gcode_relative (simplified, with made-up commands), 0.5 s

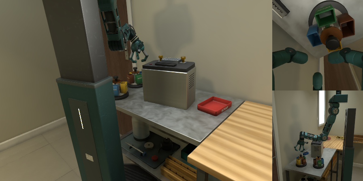R 501 110 177, 23 13 -96, -16 98 9, 40, tips 0 -28 136, 25 14 136, -24 14 136. Base. Camera -628 -611 470, 77 52 -36, 53 -84 -9

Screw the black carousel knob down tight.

G91 G1 X-80.2 Y-4.2 Z12.0 A3.6 B-7.9 C-9.0 S40.1
